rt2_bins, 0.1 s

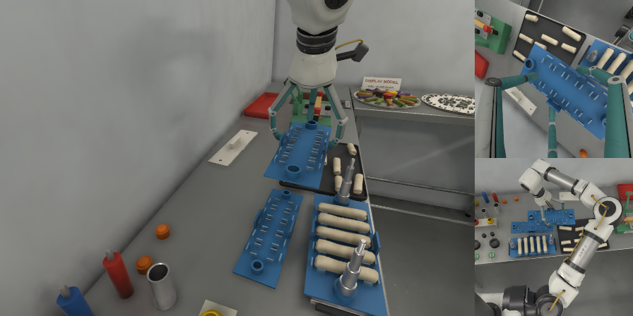R 548 -254 182, 2 -40 -92, -2 92 -40, 98, tips 0 -44 199, 56 28 200, -54 26 200. Base. Camera 488 263 414, 35 -78 -52, -92 -40 -2

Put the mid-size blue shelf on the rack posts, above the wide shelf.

0 115 141 133 127 128 131 134 128 128 128 128 128 128 128 128 128 128 128 128
